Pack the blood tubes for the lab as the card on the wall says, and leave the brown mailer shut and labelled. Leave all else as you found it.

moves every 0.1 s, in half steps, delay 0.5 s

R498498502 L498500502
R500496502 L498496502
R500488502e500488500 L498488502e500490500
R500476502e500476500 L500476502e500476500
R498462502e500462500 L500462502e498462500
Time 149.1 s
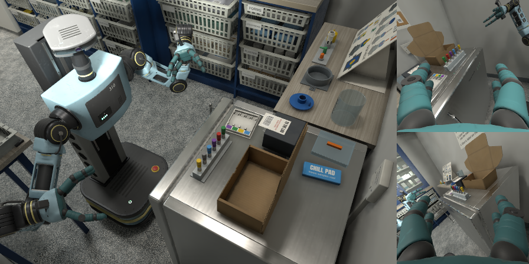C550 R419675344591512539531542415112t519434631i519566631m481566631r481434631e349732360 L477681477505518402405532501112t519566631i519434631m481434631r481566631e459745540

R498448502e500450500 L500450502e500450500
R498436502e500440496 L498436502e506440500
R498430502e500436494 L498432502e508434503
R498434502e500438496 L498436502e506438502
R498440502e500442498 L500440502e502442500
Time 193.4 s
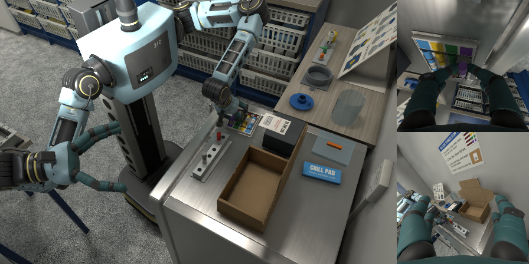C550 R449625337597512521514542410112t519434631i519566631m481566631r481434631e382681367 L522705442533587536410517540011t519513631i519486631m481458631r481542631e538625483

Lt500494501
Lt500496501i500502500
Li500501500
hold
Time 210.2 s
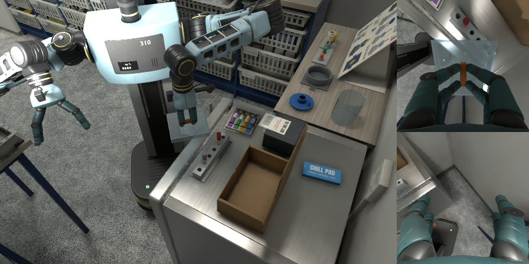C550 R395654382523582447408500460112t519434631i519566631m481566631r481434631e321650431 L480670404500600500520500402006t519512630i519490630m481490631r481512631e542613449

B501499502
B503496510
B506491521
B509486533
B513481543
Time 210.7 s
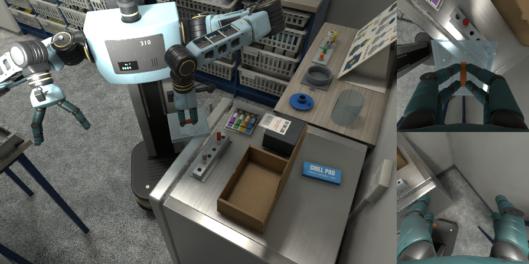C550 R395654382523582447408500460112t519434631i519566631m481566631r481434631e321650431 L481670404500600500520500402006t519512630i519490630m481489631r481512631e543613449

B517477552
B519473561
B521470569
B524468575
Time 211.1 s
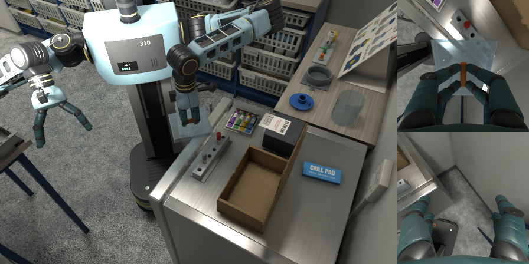C550 R398654378525582448410500456112t519434631i519566631m481566631r481434631e322650423 L483670405500600500525500403006t519512630i519490630m481489631r481512631e542613453

B526466579
B526465582
B526465584
B527465584
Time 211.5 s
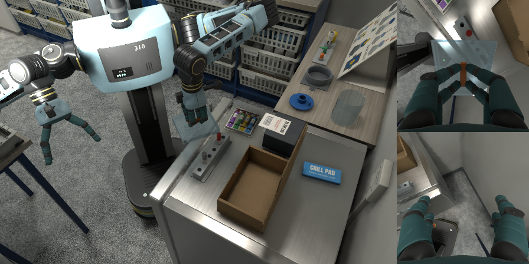C550 R409654364534582454419500441112t519434631i519566631m481566631r481434631e326650396 L488671405500600500541500409006t519512630i519490630m481489631r481512631e539613462

B527466582
B525467578
B523469573
B521471567
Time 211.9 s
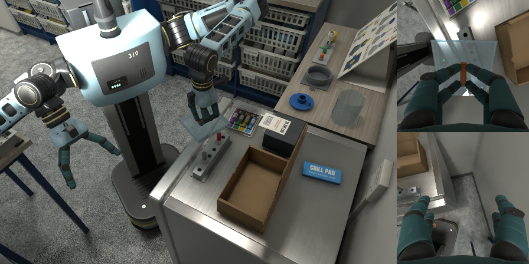C550 R428655349544582463435500424112t519434631i519566631m481566631r481434631e340650361 L496671407500600500561500421006t519512630i519490630m481489631r481512631e532613475

B518474560
B515478551
B512483540
B509488529
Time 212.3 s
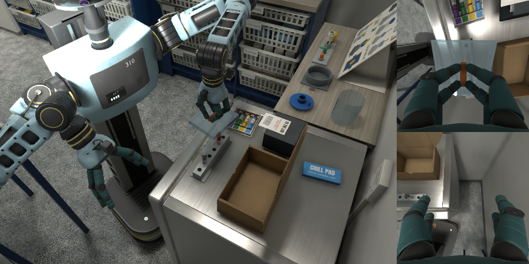C550 R450655339551582474454500411112t519434631i519566631m481566631r481434631e362650331 L503671410500600500577500436006t519512630i519490630m481489631r481512631e522613485

B506492518
hold
hold
hold
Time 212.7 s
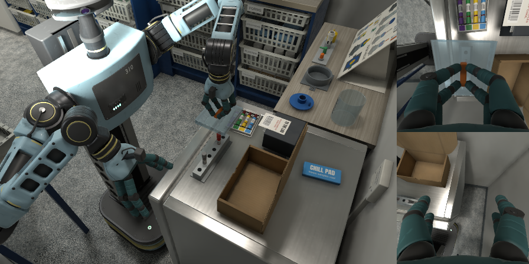C550 R465654335554582481467500405112t519434631i519566631m481566631r481434631e379650314 L507670414500600500586500449006t519512630i519490630m481489631r481512631e515613490

hold
hold
hold
hold
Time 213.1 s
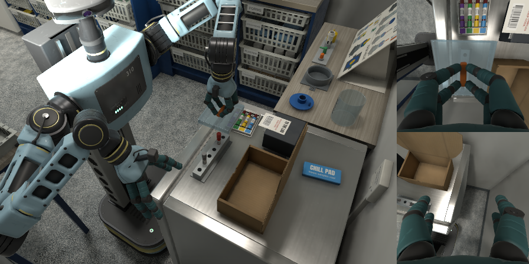C550 R469654335555582483470500404112t519434631i519566631m481566631r481434631e383650310 L508670414500600500587500452006t519512630i519490630m481489631r481512631e513613491

hold
Rt500501500i500499500m500499500r500501500 L500500504
Rt500512500i500488500m500488500r500512500 L513514517500500502500
L530530532500498504500
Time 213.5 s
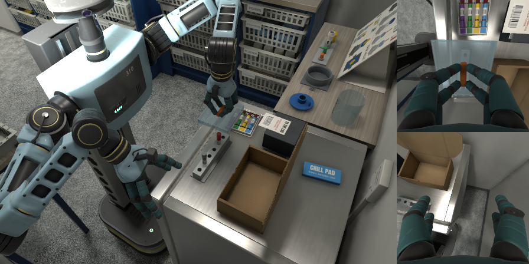C550 R469654335555582483470500404112t519434631i519566631m481566631r481434631e383650310 L508670414500600500587500452006t519512630i519490630m481489631r481512631e513613491

Rt500511500i500489500m500489500r500511500 L555554554497498508500
Rt500511499i500490499m500490499r500510499 L572572571497496510500
Rt500511500i500489500m500489500r500511500 L585584584497496512500
Rt500511500i500489500m500489500r500511500 L588590590497496512500
Rt500512500i500489500m500489500r500511500 L588590590499496512500
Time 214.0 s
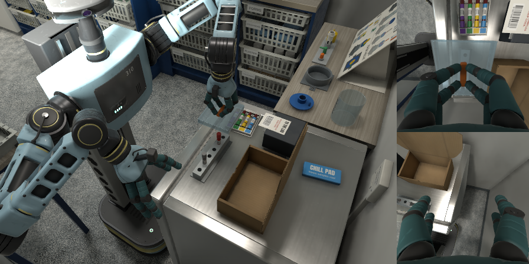C550 R469654335555582483470500404104t519440632i519560632m481560632r481439632e383650310 L509671415499600500587501452006t519512630i519490630m481489631r481512631e514615493

Rt500512500i500489500m500489500r500511500 L583586584499496510500e489548551
Rt500512500i500489500m500489500r500511500 L564578564499498508500t500487494m500522489r500475486e492534532
Rt500512500i500489500m500489500r500511500 L541568543
Rt500505500i500488500m500488500r500512500 L517552521
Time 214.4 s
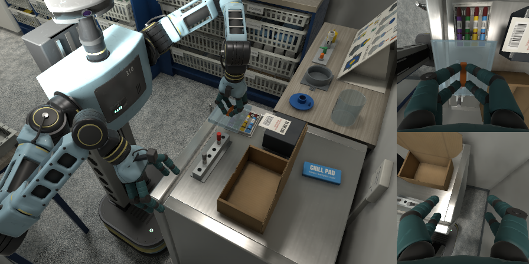C550 R469654335555582483471500404077t519454631i519548631m481548631r481452631e383650310 L520683426493600498588505453006t519512630i519490630m481489631r481512631e514625505

Rt500505500i500495500m500495500r500505500 L502538506
Ri500495500m500495500r500505500 L490522499
Rt500506498i500494498m500494498r500506498 L484510495
Rt500501499i500498499m500498499r500502499 L484504495504500496500
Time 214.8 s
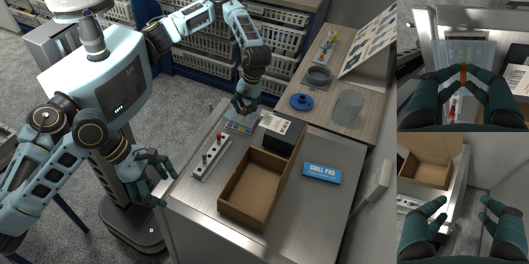C550 R469654335555582483470500404048t519470631i519534631m481534631r481466631e383650310 L533698439486599497588511455006t518512630i519490630m481489631r481511630e512632512

Rt500499500i500499500m500499500r500501500 L488502493508500495500
Rt500498501 L490506493510500493500
L490506493511500491500
L490508497507500490500
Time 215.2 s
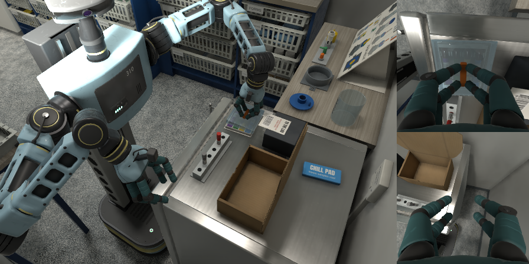C550 R469654335555582483470500404037t519474631i519528632m481528632r481472632e383650310 L533703440487599497588511455006t518512630i519490630m481489631r481511630e512634512

L490506501501500488500
L490506505495500488500
L490506505493500486500
hold
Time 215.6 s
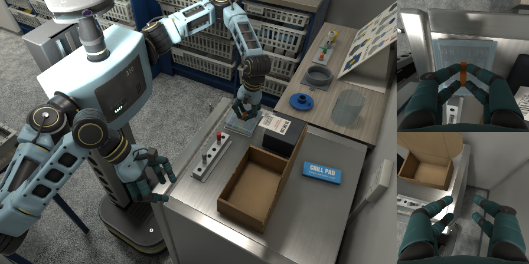C550 R469654335555582483470500404035t519474631i519526631m481526631r481474631e383650310 L531704439489599501589510455006t518512630i519490630m481489631r481511630e514633509

L494502502
Lt500487495i500524486m500522489
hold
hold
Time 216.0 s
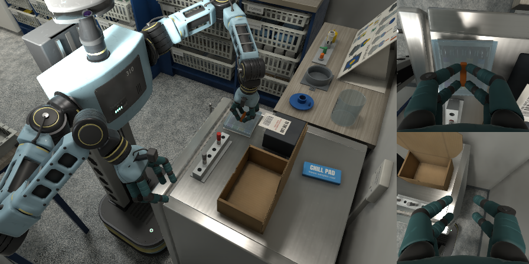C550 R469654335555582483470500404035t519475631i519526631m481526631r481474631e383650310 L530705439496600502589504455006t518512630i519490630m481489631r481511630e513633511

hold
hold
hold
R496500500
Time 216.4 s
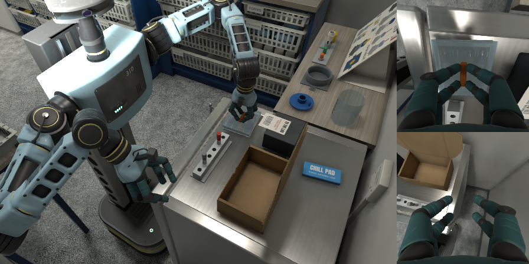C550 R469654335555582483470500404035t519475631i519526631m481526631r481474631e383650310 L530706439499600500589501455006t518512631i519490630m481489631r481511630e512633512

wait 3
L498504502
L498508502
L498512502m500521490
L498516502
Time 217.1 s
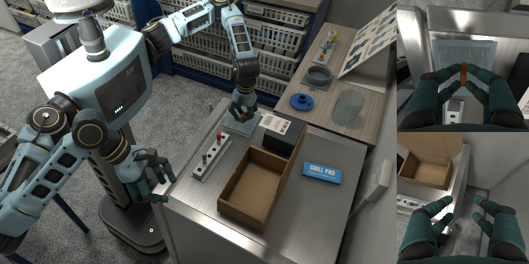C550 R469654335555582483470500404035t519475631i519526631m481526631r481474631e383650310 L529706439499600500589501455006t518512631i519490630m481489631r481511630e512633512

L500520502
L500524502
Lt500485493i500522489m500523488r500477488
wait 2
L498512502t500493497i500511495m500512495r500488495
